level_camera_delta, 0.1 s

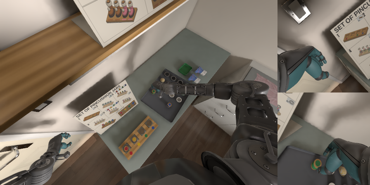R 147 784 335, 0 100 0, -58 0 82, 29, tips 15 16 124, 15 78 125, 7 43 74, -10 40 66. L -449 663 -69, -2 100 0, 58 1 -82, 29, tips 15 -25 124, 24 -69 125, 6 -69 126, -10 -40 66. Base. Head -19 69. Camera 872, 0 93 36, 100 0 0

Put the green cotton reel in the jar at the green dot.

R501503502500500500500i500500500m500500500r500501499 L500500500500500500501t500500500i500500501m500500500r500500500 B500500500 E500500
